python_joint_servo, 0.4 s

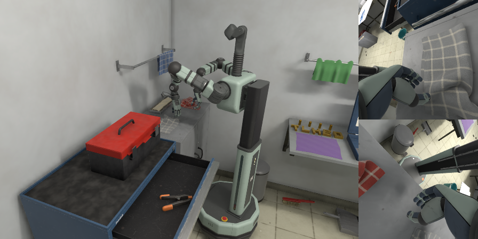R joints 103 24 77 112 66 -14 171, 412 -41 975, 51 26 -82, -85 0 -52, 24, tips 12 21 104, 17 58 105, 3 58 105, -11 58 102. L joints 121 22 46 105 62 -32 139, 434 178 973, 32 -18 -93, 84 -39 37, 32, tips 12 -17 104, 17 -62 105, 3 -62 105, -10 -62 102. Torso joints 798. Base. Camera -623 1458 1734, 56 -71 -44, -78 -63 2
right.servo_j([1.792, 0.410, 1.342, 1.951, 1.158, -0.248, 2.990])
right.gripper.move(0.024)
right.move_thumb(0.012, 0.021, 0.104)
right.move_index(0.017, 0.058, 0.105)
right.move_middle(0.003, 0.058, 0.105)
right.move_ring(-0.011, 0.058, 0.102)
left.servo_j([2.109, 0.381, 0.805, 1.836, 1.089, -0.567, 2.426])
left.gripper.move(0.032)
left.move_thumb(0.012, -0.017, 0.104)
left.move_index(0.017, -0.062, 0.105)
left.move_middle(0.003, -0.062, 0.105)
left.move_ring(-0.010, -0.062, 0.102)
torso.move(0.798)
base.move(0.000, 0.000, 0.000)

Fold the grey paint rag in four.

right.servo_j([1.793, 0.411, 1.343, 1.952, 1.158, -0.248, 2.990])
right.move_thumb(0.013, 0.021, 0.104)
right.move_index(0.017, 0.059, 0.105)
left.servo_j([2.085, 0.151, 0.717, 1.632, 1.141, -0.707, 2.144])
left.move_thumb(0.013, -0.017, 0.104)
left.move_index(0.017, -0.061, 0.105)
